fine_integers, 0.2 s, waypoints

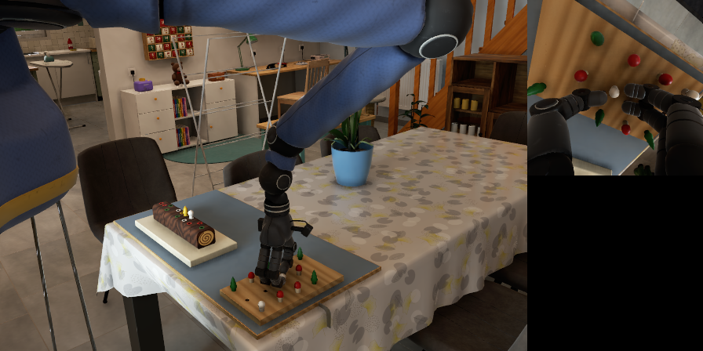R 541 -378 42, 0 0 -100, -100 8 0, 23, tips 0 -23 158, 15 22 160, -15 22 160. Camera -398 -737 670, 87 36 -34, 37 -93 -4
54127,-37759,4185,-21354,23037,-82,2289,0,-2343,15833,1517,2235,16033,-1517,2156,16002

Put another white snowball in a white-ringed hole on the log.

54122,-37745,4181,-21358,23034,-77,1209,0,-1743,15833,1517,1735,16033,-1517,1656,16002
